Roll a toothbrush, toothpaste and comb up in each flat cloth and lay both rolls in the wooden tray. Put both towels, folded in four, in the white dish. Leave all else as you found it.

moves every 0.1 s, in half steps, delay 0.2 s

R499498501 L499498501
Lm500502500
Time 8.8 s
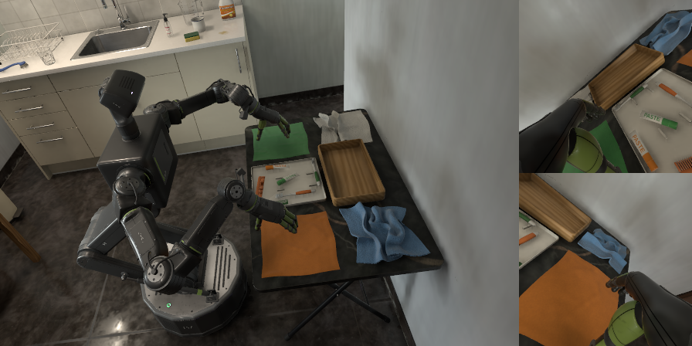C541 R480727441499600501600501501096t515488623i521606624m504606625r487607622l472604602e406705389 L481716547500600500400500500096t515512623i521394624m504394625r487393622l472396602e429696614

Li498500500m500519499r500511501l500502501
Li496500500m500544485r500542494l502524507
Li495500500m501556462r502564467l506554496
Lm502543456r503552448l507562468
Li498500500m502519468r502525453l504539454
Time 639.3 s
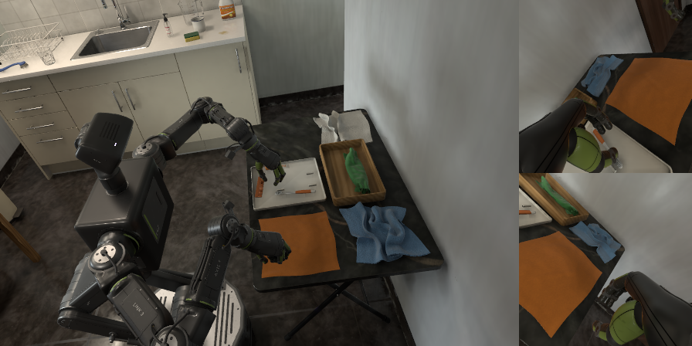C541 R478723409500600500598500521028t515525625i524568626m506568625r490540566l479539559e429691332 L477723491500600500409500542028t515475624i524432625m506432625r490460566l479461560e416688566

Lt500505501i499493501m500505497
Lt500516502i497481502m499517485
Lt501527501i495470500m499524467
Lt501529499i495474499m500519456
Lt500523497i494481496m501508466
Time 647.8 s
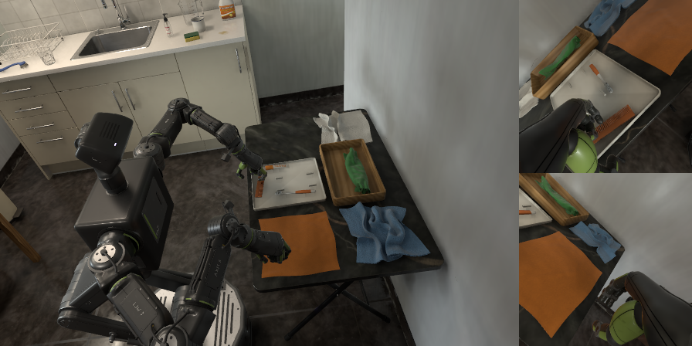C541 R478723409500600500598500521028t515525625i524568626m506568625r490540566l479539559e429691332 L455746519480598500403480514035t515488612i515419613m506457574r490460566l479461560e388692577

L497518497
L497514497
L497510500
L499506499
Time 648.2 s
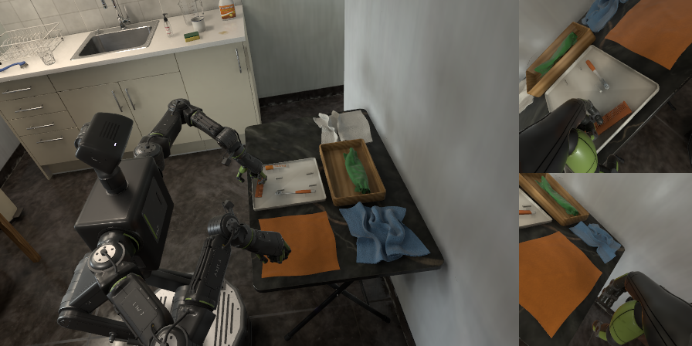C541 R478723409500600500598500521028t515525625i524568626m506568625r490540566l479539559e429691332 L455751519480598500403480513035t515488612i515419613m506457574r490460566l479461560e388693577

L500504500
L499504499
L499504499
Li500499500
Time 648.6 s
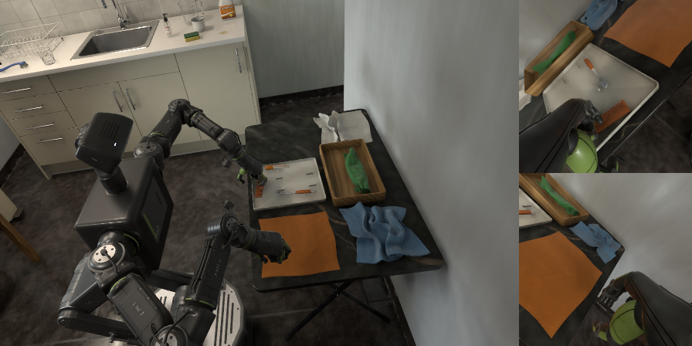C541 R478723409500600500598500521028t515525625i524568626m506568625r490540566l479539559e429691332 L455752519480598500403480514035t515488612i515419612m506457574r490460566l479461560e388693577

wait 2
L503502500i500498501
L507502498
L510500498
L513500498
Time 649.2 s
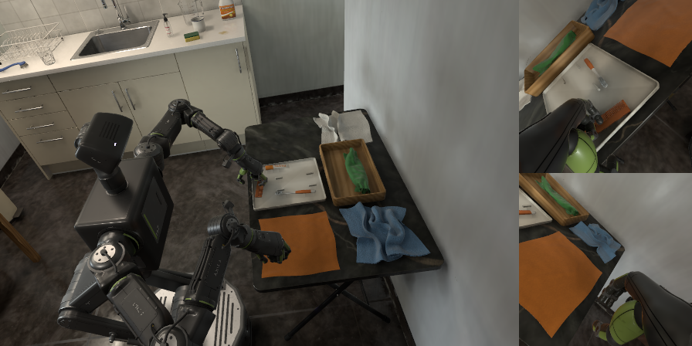C541 R478723409500600500598500521028t515525625i524568626m506568625r490540566l479539559e429691332 L456753519480598500403480514034t515488612i515420612m506457574r490460566l479461560e388693577

L513500498i499496502
L511502500
L511502500
L510502498500500503500i499495501
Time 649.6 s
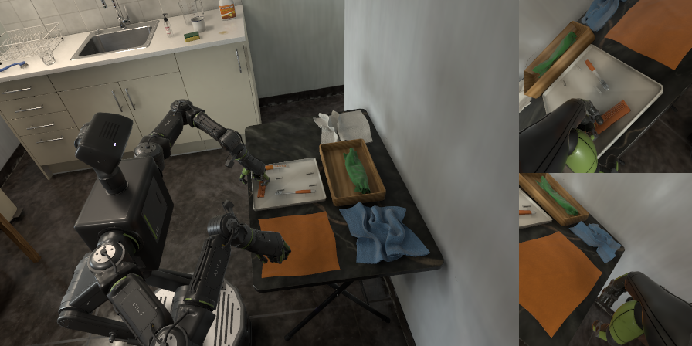C541 R478723409500600500598500521028t515525625i524568626m506568625r490540566l479539559e429691332 L458752518480598500403480514035t515488612i515420612m506457574r490460566l479461560e391694577

L510502498
L511502500
Li500495501
hold
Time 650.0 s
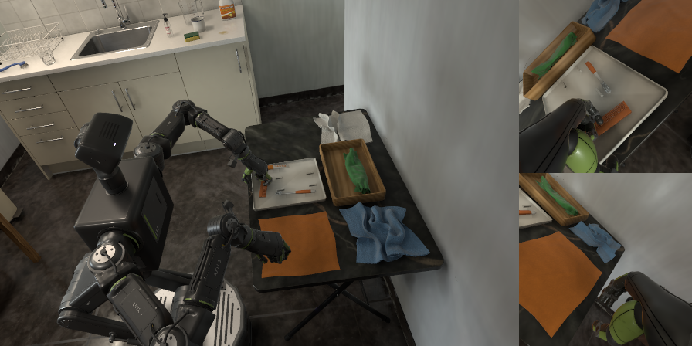C541 R478723409500600500598500521028t515525625i524568626m506568625r490540566l479539559e429691332 L461752518480598500403480514035t515488612i515419612m506457574r490460566l479461560e393694576

hold
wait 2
L500494500
L500486500
L501484499
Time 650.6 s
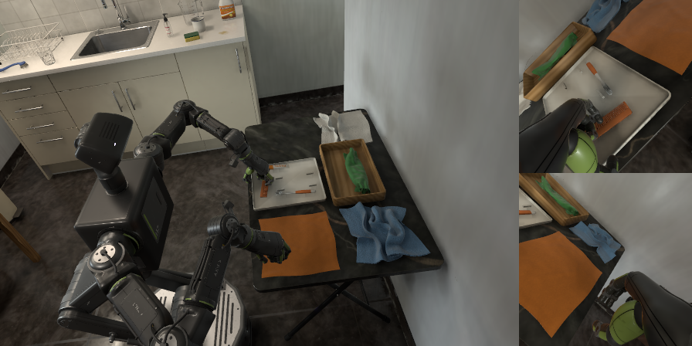C541 R478723409500600500598500521028t515525625i524568626m506568625r490540566l479539559e429691332 L461752518480598500403480514036t515488612i515417613m506457574r490460566l479461560e393694576

L501486499t501495495i501507495
L503492500500500494500i501508494
L506496500501498487500i501507495
L508498500502498486500t500497498i500505498
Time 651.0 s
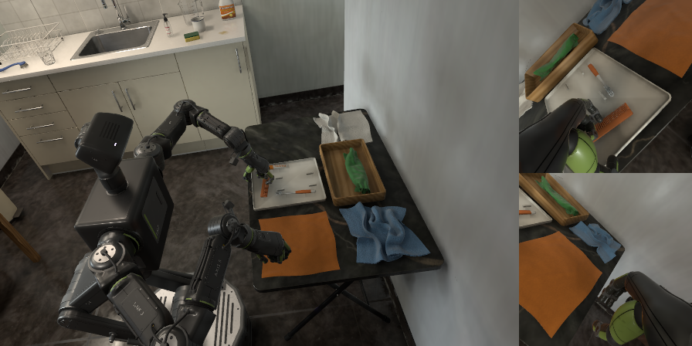C541 R478723409500600500598500521028t515525625i524568626m506568625r490540566l479539559e429691332 L462750518480598500403480514033t516485610i515419611m506457574r490460566l479461560e393694576

L511498497500498486500t500496499i500504500
L516500498500498486500t500498499i500502499
L518500498500498486500t500495499i500504499m500500498r500500498l500500498
L521502495500498486500t500501500i500502500m501500500r500500499l501500500
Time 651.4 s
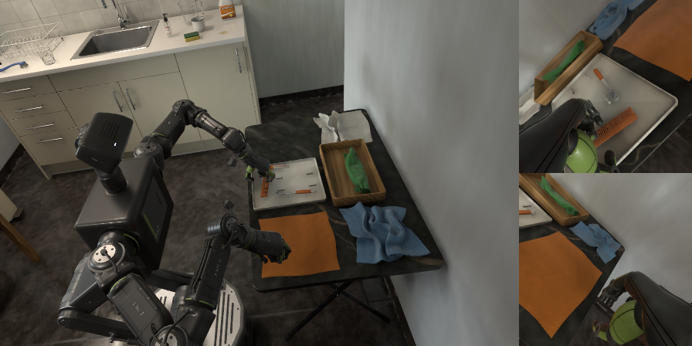C541 R478723409500600500598500521028t515525625i524568626m506568625r490540566l479539559e429691332 L465750518490600500401490512025t516481607i516425608m506457574r490460566l479461560e392694576

L523504497501498487500t500497499i500505499m500500498r500500498l500500499
Lt500501500i500501500m500500501r500500501l500500501
L503498500500498497500i500499500
hold
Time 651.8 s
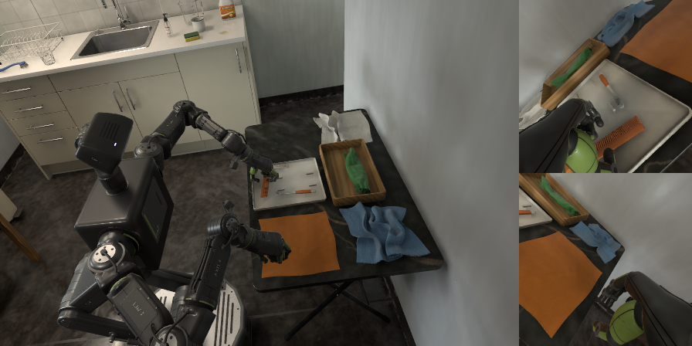C541 R478723409500600500598500521028t515525625i524568626m506568625r490540566l479539559e429691332 L470751518499600500401499511021t516478606i517429607m506457573r490460565l479461559e393695576

L499498499
L499500499
L496506499
L494512497
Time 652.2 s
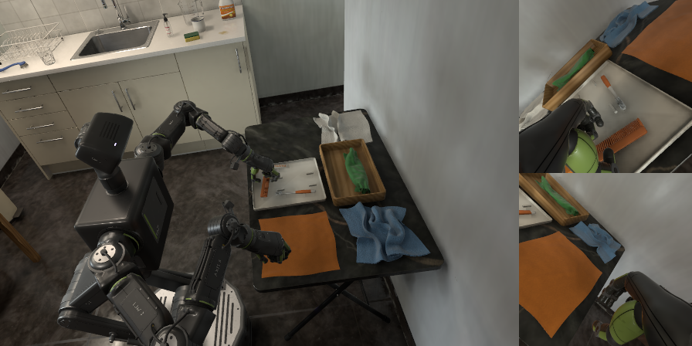C541 R478723409500600500598500521028t515525625i524568626m506568625r490540566l479539559e429691332 L470751518500600500400500510022t516479606i517427607m506457574r490460566l478461560e393695576

L494512497
L494512497500502500500
L494512500
L496510499e501492501
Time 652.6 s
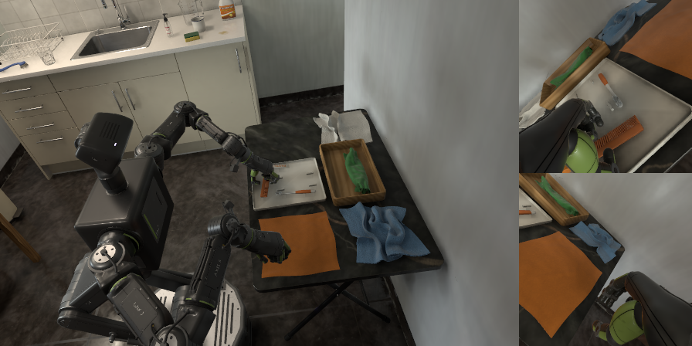C541 R478723409500600500598500521028t515525625i524568626m506568625r490540566l479539559e429691332 L469754518500600500401500511022t516479606i517427607m506457574r490460566l478461560e392696576

L499508499e503494500
L499506499
L497508500
L497508500t501500501
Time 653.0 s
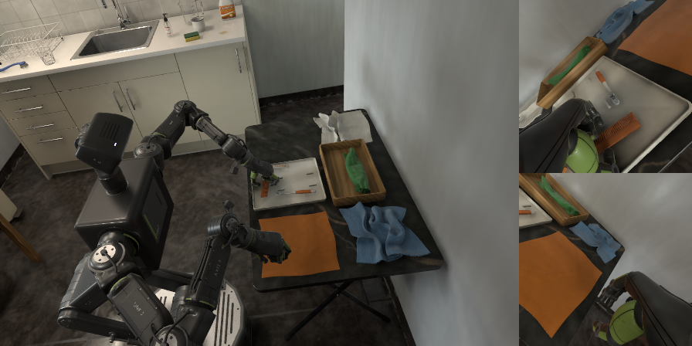C541 R478723409500600500598500521028t515525625i524568626m506568625r490540566l479539559e429691332 L469756518500600500401500511022t516479606i517427607m506457574r490460566l478461560e393695576

L497508500
hold
hold
hold
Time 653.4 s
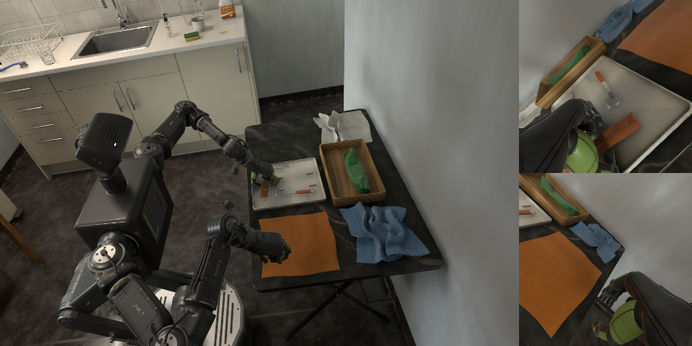C541 R478723409500600500598500521028t515525625i524568626m506568625r490540566l479539559e429691332 L469757518499600500401499511022t517479607i517427607m506457574r490460566l478461560e393695576

Lt501495500i500504501
hold
Li500504501
Li501504501
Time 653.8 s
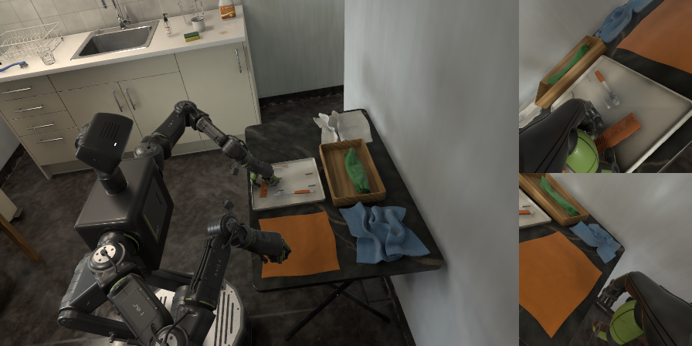C541 R478723409500600500598500521028t515525625i524568626m506568625r490540566l479539559e429691332 L469757518500600500401500511018t517476607i517430607m506457574r490460566l478461560e393695576

Lt500499500i501504501
Lt500498500i501505501
Lt499500500i499500500
Lt500499499i500501499m500500499r500500499l501500499
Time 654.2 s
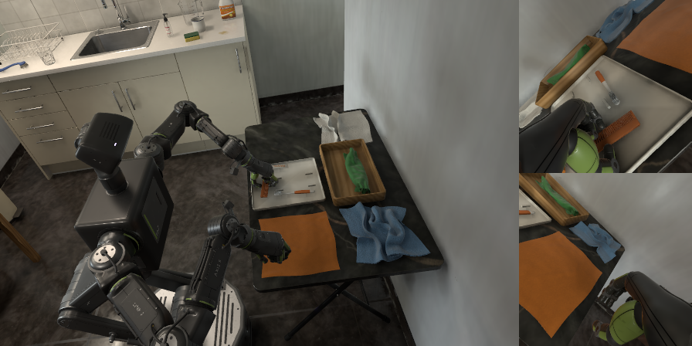C541 R478723409500600500598500521028t515525625i524568626m506568625r490540566l479539559e429691332 L469757518500600500401500511013t518474607i518434608m506457574r490460566l478461560e393695576

Lt500498498i500503498m500500497r500500497l501500497
hold
Lt500497499i500504499m500500497r500500497
Lm500500497r500500497l501500497
Lm500500497
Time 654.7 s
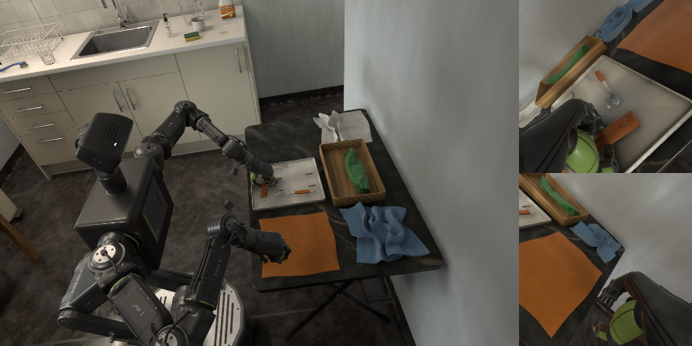C541 R478723409500600500598500521028t515525625i524568626m506568625r490540566l479539559e429691332 L469757518500600500401500511013t517473606i517434607m506457571r490460563l479461557e393695576

Lm500500497r500500497
Lm500500497l500499498
hold
Lm500500497r500499498
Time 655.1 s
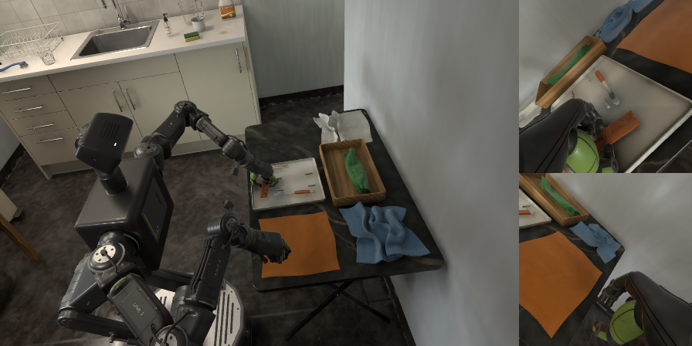C541 R478723409500600500598500521028t515525625i524568626m506568625r490540566l479539559e429691332 L469757518500600500401500511013t517473606i517434607m506456567r490460560l479460554e393695576

hold
Lm500499498l500499499
hold
Lr499499499
hold
L499492499
L499484499
L500480500
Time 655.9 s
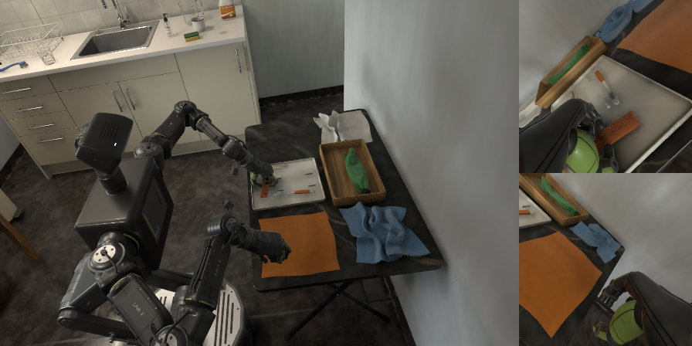C541 R478723409500600500598500521028t515525625i524568626m506568625r490540566l479539559e429691332 L469757518500600500401500511013t517473606i517434607m506455564r490459557l478459552e393695576

L500480500
L499478499
L499478499
L499480499
